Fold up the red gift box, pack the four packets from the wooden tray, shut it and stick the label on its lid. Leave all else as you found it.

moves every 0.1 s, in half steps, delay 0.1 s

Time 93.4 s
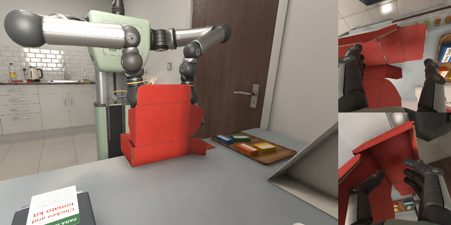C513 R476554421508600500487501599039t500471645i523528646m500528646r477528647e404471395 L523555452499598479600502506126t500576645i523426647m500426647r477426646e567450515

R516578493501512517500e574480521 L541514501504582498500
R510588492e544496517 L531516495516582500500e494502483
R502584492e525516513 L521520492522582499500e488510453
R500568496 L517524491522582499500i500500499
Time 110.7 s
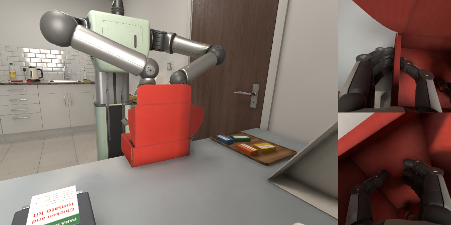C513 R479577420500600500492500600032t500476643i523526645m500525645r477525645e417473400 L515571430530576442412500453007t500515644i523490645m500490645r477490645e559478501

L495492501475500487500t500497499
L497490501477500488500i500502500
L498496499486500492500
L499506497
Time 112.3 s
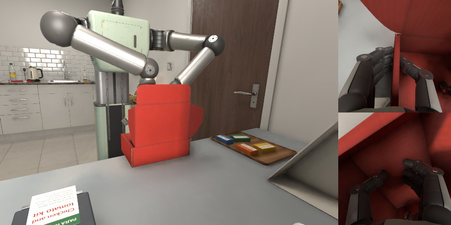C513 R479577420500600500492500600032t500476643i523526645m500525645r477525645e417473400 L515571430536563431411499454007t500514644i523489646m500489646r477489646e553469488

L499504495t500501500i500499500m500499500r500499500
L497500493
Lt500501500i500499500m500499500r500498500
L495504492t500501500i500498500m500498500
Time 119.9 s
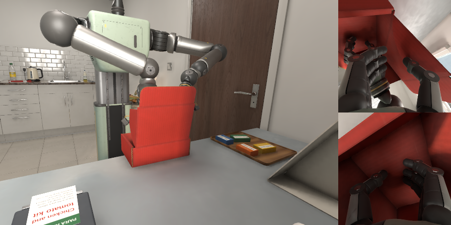C513 R479577420500600500492500600032t500476643i523526645m500525645r477525645e417473400 L505543422473563428555449434035t500528645i523476646m500476646r477476646e569472531

L476492563524510510500e506468517
L477490570533512511500t500501500e505462508
L480488572539514512500t500499500e505458503
R495518501498498499500 L486490571542514511500
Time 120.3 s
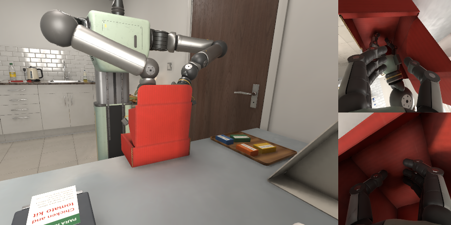C513 R479577420500600500492500600032t500476643i523526645m500525645r477525645e417473400 L500542437462574445552468421036t500530646i523476646m500476646r477476646e570465535

R501502505492494498500 L508492553533508503500t500497499
R513484510482486494500 L526496530523502493500
R525480513473470491500t500497500i500502501r500503501 L534496521518502490500
R529486510467456492500 L536496522516502489500
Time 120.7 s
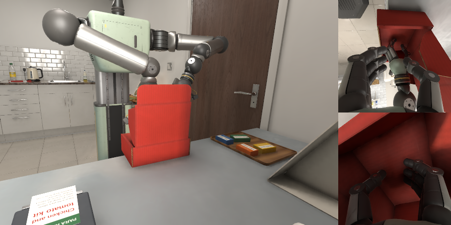C513 R483575420504599489480511597037t500472645i523527646m500527646r477527646e420470401 L505541445462584462549483415034t500527645i523476646m500476646r477476646e570459535

R522494506474462494500 L528498519513500489500t500499500
R509498501486482496500t500499500 L511498509
hold
hold
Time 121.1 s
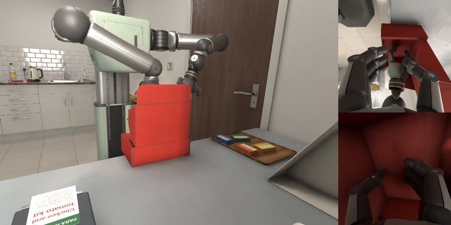C513 R486574421510597478465524590039t500471644i523528646m500527646r477528646e424469403 L509541448466588467549486414033t500527645i523476646m500476646r477476646e570458534

hold
hold
R492498505503504499500 L492500502499500502500
R490498506503506499500 L490500501
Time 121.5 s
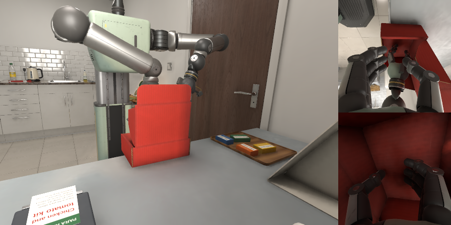C513 R486574421510597479466523591039t500471644i523528646m500527646r477528646e424469402 L509541448465588467549486414033t500526645i523476646m500476646r477476646e570458534

R503498499494492499500 L505498508504502498500
R519500492483476497500 L524498514510502492500
R524500479486480496500 L535498519513500489500
R522500467 L535498519514500488500
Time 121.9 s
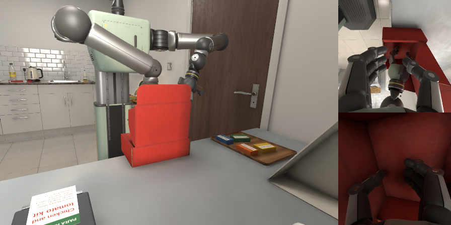C513 R489574419514595473457530585039t500471644i523528646m500527646r477528646e426468403 L513541450469591472547489413033t500526645i523476646m500476646r477476646e570456534

R521500457498498499500 L535498516515502486500
R522500455 L535496516517502487500
R524498456 L535496519516500489500
R524498456 L535498519514500488500
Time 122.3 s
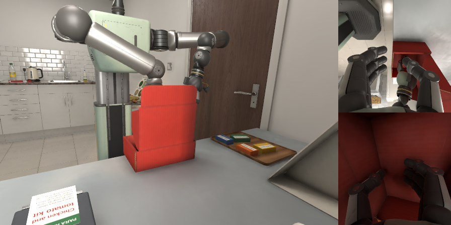C513 R494575409514595472456531584039t500471644i523528646m500527646r477528646e426468404 L522540454477596483546495411033t500526645i523476646m500476646r477476646e570453531

R524498456 L534498521514500488500
R521494461 L535498519514502488500t500502500i500497500m500498500r500498500
R503470490508500502500 L541504513509504489500t500506500i500494500m500494500r500494500e500488493
R488442521516500508500 L547512507502506492500t500509500i500491500m500491500r500491500e499494502
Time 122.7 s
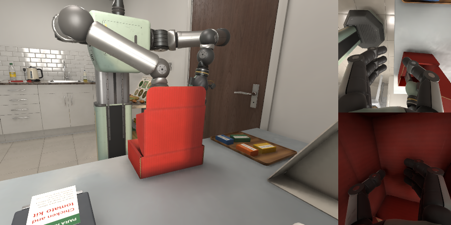C513 R498572403513596475456528585039t500471644i523528646m500527646r477528646e426466404 L531541458485599492544499410036t500528645i523474646m500474646r477474646e569451529

R483418529515500506500 L549514508500508496500t500511500i500489500m500489500r500489500
R483406529510500506500 L550514509500510496500t500510500i500490500m500490500r500490500
R472408532510500506500e483440490 L551514507499508495500
R456416534510502506500e479428492 L551514505499508495500
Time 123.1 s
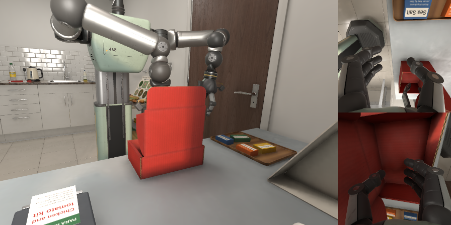C513 R495556408509598483455520587039t500471644i523528646m500527646r477528646e424458402 L541544459487599493539498408056t500537645i523464646m500464646r477464646e569451531

R436432537509502505500e467432489 L550514506500508493500
R421446534509500505500e452436487 L549514508500508493500
R414446519508500502500e438434486 L551510505499508495500t500501500
R407450503505500503500e427432489 L550514506500510496500
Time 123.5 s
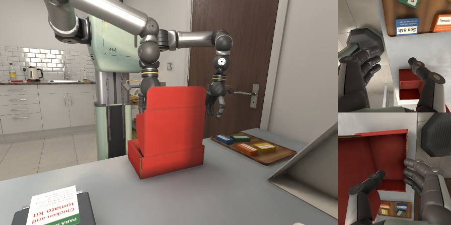C513 R479540415506599489455513588039t500471644i523528646m500527646r477528646e412440398 L554548460491599493533496406061t500540645i523461646m500462646r477462646e570452534

R406452486e416442489 L550514506499508495500
R407452472e405460488 L550514506500508493500
R409450462e398470491 L552514506500508493500
R412452457502500501500t500497500i500502500m500503500r500502500e395476496 L551512505499508495500
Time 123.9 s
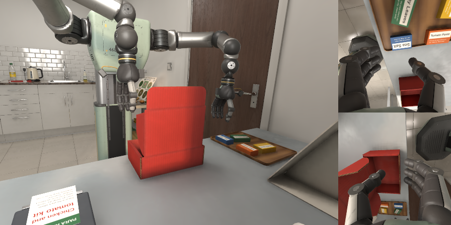C513 R460530410505599490455511588039t500471644i523528646m500527646r477528646e391429396 L566551462495600494526495404061t500540645i523461646m500462646r477462646e570453535

R419452449501500494500i500503500m500504500r500503500e382486502 L551514507499508495500
R425452442501500487500r500503500e369496508 L551514507499508495500
R431454433499500483500 L550512506499508495500
R434454428499500483500 L548512505500508493500
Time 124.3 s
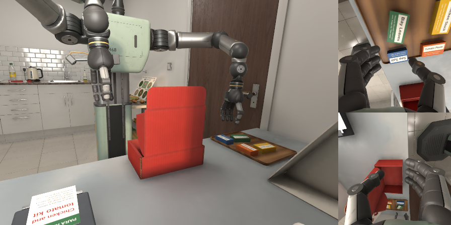C513 R444519397514598490456515588045t500468644i523531646m500531646r477530646e363428398 L578555463498600493520494402061t500540645i523461646m500462646r477462646e570454535

R437452425499498483500 L550514506500508493500
R442454430498498485500 L548512505499508495500
R463472457499500490500 L529506506499506497500
L510502503
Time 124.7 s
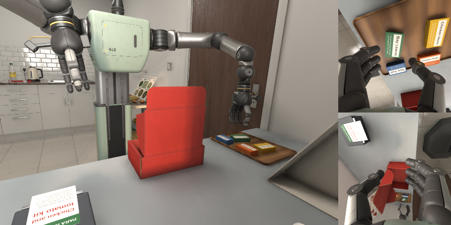C513 R433511383525596490457520588045t500468644i523531646m500531646r477531646e343433404 L587557464501600493514493401061t500540645i523461646m500462646r477462646e570455535

R500498500
hold
hold
hold
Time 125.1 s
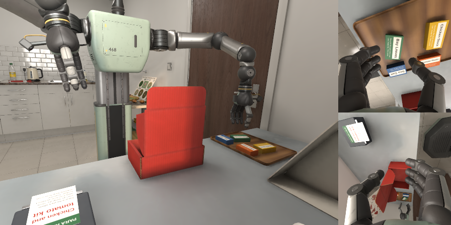C513 R433511383525596490457520588045t500468644i523531646m500531646r477531646e343433404 L588558464501600493514493401061t500540645i523461646m500462646r477462646e570455534

L495494501
R498498503
R498498503
hold
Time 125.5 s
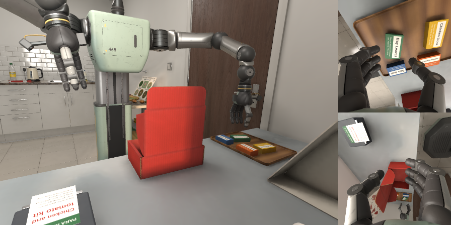C513 R433511383525596490457521588045t500468644i523531646m500531646r477531646e343433404 L587557464501600493514493401061t500540645i523461646m500462646r477462646e570455535

hold
L499526502500502500500
L499552502
L501562503500502500500
L502556501
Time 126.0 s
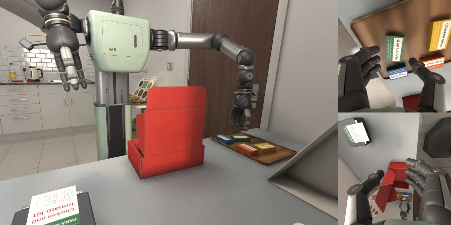C513 R433511383525596490457521588045t500468644i523531646m500531646r477531646e343433404 L587565464501600493513493401061t500540645i523461646m500461646r477462646e570459532

L499546502
L497536501
L497518501
L499504502
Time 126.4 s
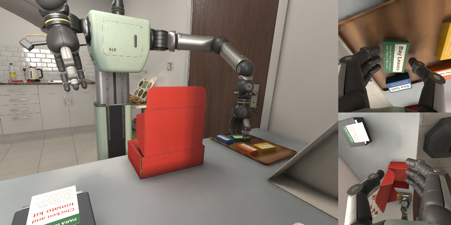C513 R433511383525596490457520588045t500468644i523531646m500531646r477531646e343433404 L588575464501600493512493401061t500540645i523461646m500461646r477462646e569463529

hold
Lt500498500i500502500m500502500r500502500
Lt500495500i500505500m500505500r500505500
Lt500491500i500509500m500509500r500509500
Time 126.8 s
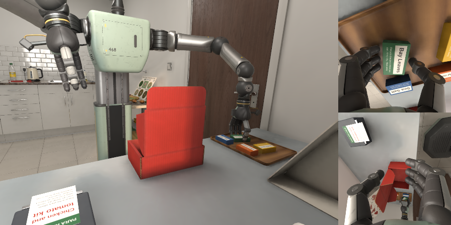C513 R433511383525596490457521588045t500468644i523531646m500531646r477531646e343433404 L588575464501600493512493401059t500539645i523463646m500463646r477463646e569463530

Lt500493500i500506500m500506500r500506500
Lt500496500i500502500m500502500r500502500
Lt500493499i500502500m500502500r500502500
Lt500489497i500504499m500505499r500504499
Lt500489498i500505499r500505499
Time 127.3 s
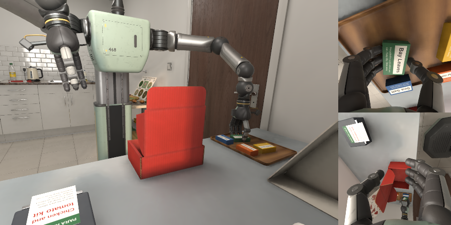C513 R433511383525596490457520588045t500468644i523531646m500531646r477531646e343433404 L588575464501600493512493401049t500534645i523467647m500467647r477467646e569463530

Lt500489498i500507499m500507499r500507499
hold
hold
hold
L497494501
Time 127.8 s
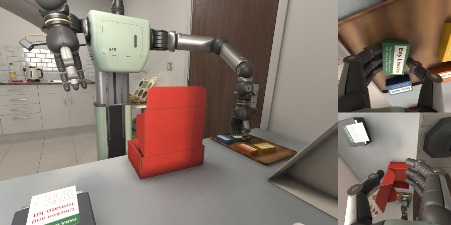C513 R433511383525596490457520588045t500468644i523531646m500531646r477531646e343433404 L588575464501600493513493401047t500533645i523468646m500468646r477468646e569463530

L497472501
L497446501e503472507
L490430497
L484422492
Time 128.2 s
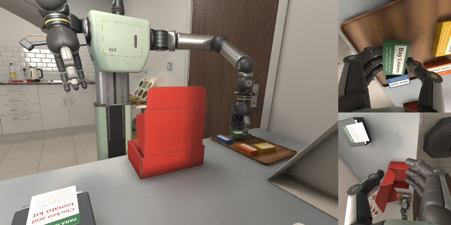C513 R433511383525596490457520588045t500468644i523531646m500531646r477531646e343433404 L587565463501600493512493401047t500533645i523468646m500468646r477468646e570458532

L476416486
L473418484
L481446489
L491482499
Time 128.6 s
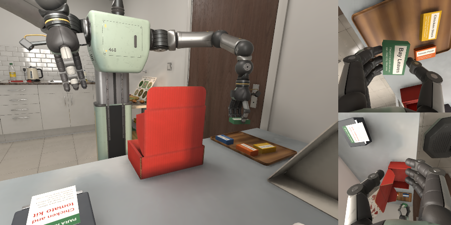C513 R433511383525596490457521588045t500468644i523531646m500531646r477531646e343433404 L582550460501600493512493401047t500533645i523468646m500468646r477468646e570452534

hold
hold
hold
L499498502
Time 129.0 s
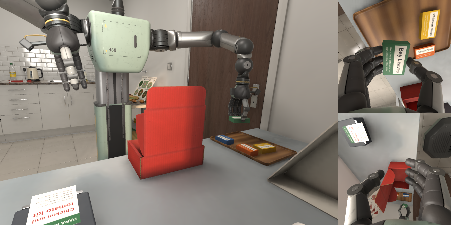C513 R433511383525596490457520588045t500468644i523531646m500531646r477531646e343433404 L582550461501600493512493401047t500533645i523468646m500468646r477468646e570452534

hold
L502498501
hold
L499500502
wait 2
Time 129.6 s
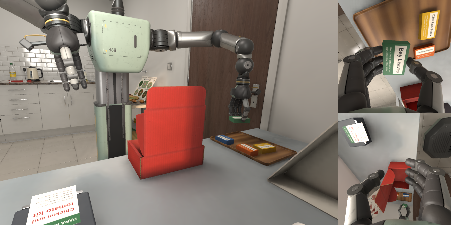C513 R433511383525596490457520588045t500468644i523531646m500531646r477531646e343433404 L583550460501600493512493401047t500533645i523468646m500468646r477468646e570452534

L447494487500492500500
L396494471501484498500e499494471
L374494462501482498500e495494450
L374492462500482500500e493496445
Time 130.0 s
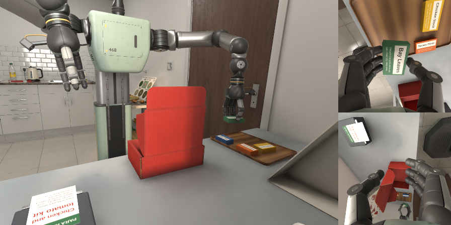C513 R433511383525596490457521588045t500468644i523531646m500531646r477531646e343433404 L569549456502600493520493402047t500533645i523468646m500468646r477468646e569451528

L377494464500480500500e490500436
L377494464500480500500e486500426
Re504494500 L379496465500480500500e479500418
L379494461500482500500e473496409
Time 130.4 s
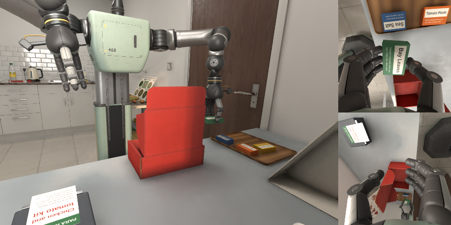C513 R433511383525596490457520588045t500468644i523531646m500531646r477531646e343433404 L545549449503600494532493406047t500533645i523468646m500468646r477468646e567451518

L383496458500486500500e460482399
L386498453500492500500e450484396
L388500442500500500500e443496396
L395504437499508502500e436504404
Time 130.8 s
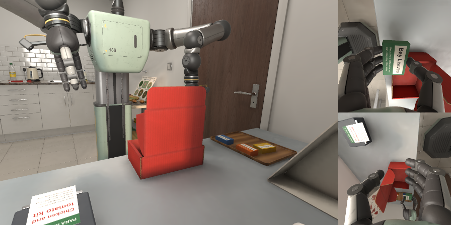C513 R433511383525596490457521588045t500468644i523531646m500531646r477531646e343432404 L516548438504600494542493409047t500533645i523468646m500468646r477468646e556449491

L405504429499512502500
L418506423500510500500
L431510417500506500500
L443514412
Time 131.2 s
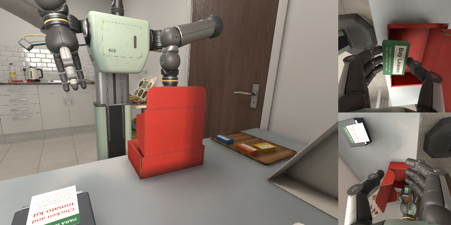C513 R433511383525596490457521588045t500468644i523531646m500531646r477531646e343432404 L496550421503600494535494407047t500533645i523468646m500468646r477468646e539451472

L456520418
L466532428
L479550450
L492566470
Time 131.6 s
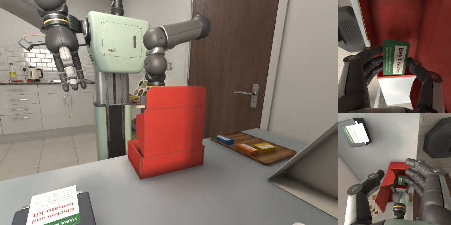C513 R433511383525596490457520588045t500468644i523531646m500531646r477531646e343432404 L487556404503600495535494406047t500533645i523468646m500468646r477468646e525457462

L498572487
L502568497
L503554502
L501540503t500492498i500504499m500505499r500504499
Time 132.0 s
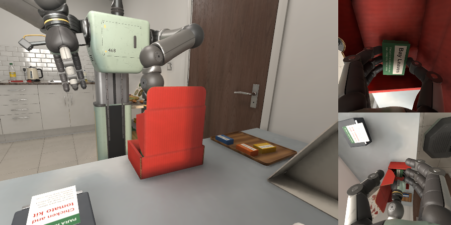C513 R433511383525596490457521588045t500468644i523531646m500531646r477531646e343432404 L486571401503600494535494406047t500533645i523468646m500468646r477468646e520466460

L501520503t500497500i500501500m500502500r500502500
Lt500501500i500499500m500499500r500499500
hold
Lt500501500i500499500m500499500r500499500
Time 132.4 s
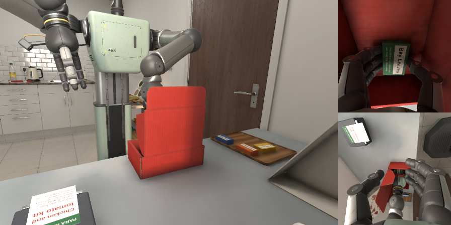C513 R433511383525596490457521588045t500468644i523531646m500531646r477531646e343432404 L486575401503600494535493406050t500535645i523467647m500467647r477467646e520468460

L501500503i500499500m500499500r500499500
Lt500502500i500497500m500497500r500497500
Lt500503500r500497500
Li500498500r500498500
Lm500499500
Lt500501500
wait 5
L502498504
hold
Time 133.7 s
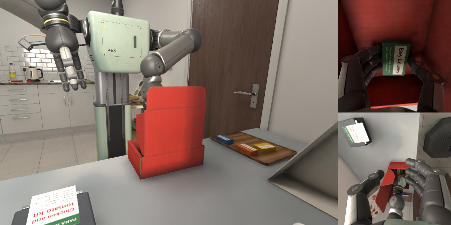C513 R433511383525596490457520588045t500468644i523531646m500531646r477531646e343432404 L486575401503600494535493407056t500538645i523464646m500464647r477464646e520468460

L502498504
hold
hold
L500454504
L499412509
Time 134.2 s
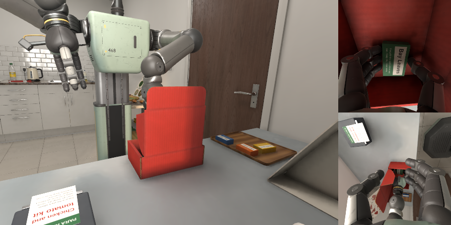C513 R433511383525596490457520588045t500468644i523531646m500531646r477531646e343432404 L487575401503600494535494406056t500538645i523464646m500464647r477464646e521466460

L505402519
L512416538
L525434564e554448535
L537454587e568444550
